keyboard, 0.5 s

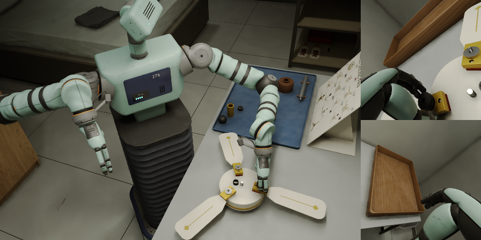R -283 706 637, 0 100 0, 37 0 -93, 81, tips 13 -10 103, 18 89 104, 3 90 105. L 194 1035 761, 0 100 1, 0 -1 100, 35, tips 13 -15 104, 18 -63 105, 3 -63 105. Base. Camera 1938, -6 67 74, 100 10 0

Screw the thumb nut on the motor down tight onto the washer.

L> q54 x13 thumb 0 -7 0 index 0 8 0 middle 0 7 0
